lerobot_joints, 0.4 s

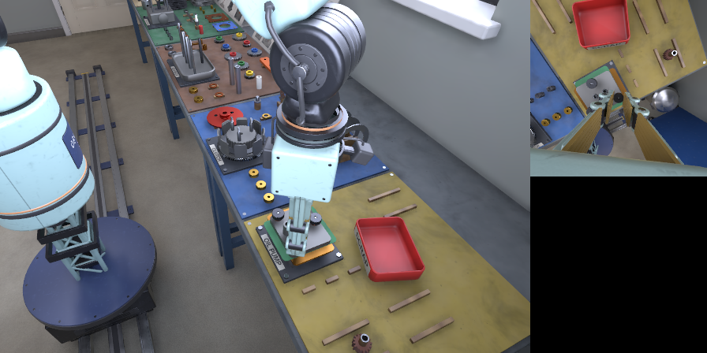R joints 51 44 97 0 40 -15, 541 -637 89, 0 0 -100, -59 -81 0, 24. Torso joints 152. Camera 344 -944 584, 29 66 -69, 92 -40 0
{"j1.pos": 51.3, "j2.pos": 43.9, "j3.pos": 96.6, "j4.pos": 0.0, "j5.pos": 39.5, "j6.pos": -15.4, "grip.pos": 13, "t1.pos": 152.3}

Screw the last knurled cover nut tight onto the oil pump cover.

{"j1.pos": 51.3, "j2.pos": 43.9, "j3.pos": 96.6, "j4.pos": -0.1, "j5.pos": 39.7, "j6.pos": 23.6, "grip.pos": 11, "t1.pos": 152.3}
